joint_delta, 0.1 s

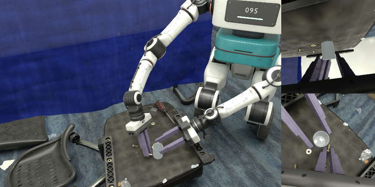R joints 48 30 -51 45 76 -61 96, 604 -280 330, 21 33 -92, 97 -15 17, 11. L joints 44 -14 -81 32 -36 -1 84, 569 -233 358, 55 -70 -45, 79 61 0, 52. Torso joints 9. Camera 1304 69 1220, -72 -38 -59, -43 90 -4

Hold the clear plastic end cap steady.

R515509501513499471514489 L500501499502501499500491
